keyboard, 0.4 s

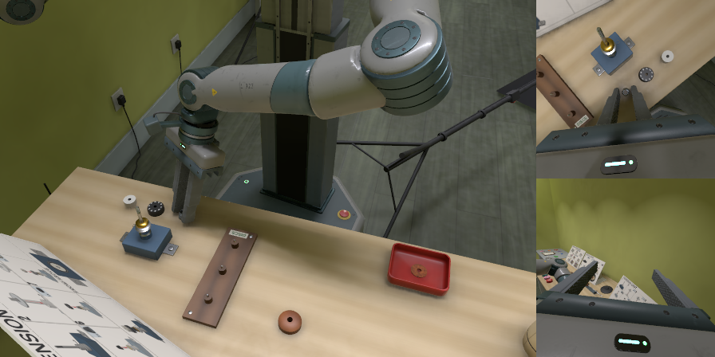R -358 75 708, 33 7 -94, -94 0 -33, 128. L -182 646 596, -25 95 -21, -63 0 77, 27. Camera 1463, -2 69 73, 100 2 0

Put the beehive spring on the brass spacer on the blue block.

L> r5 x19
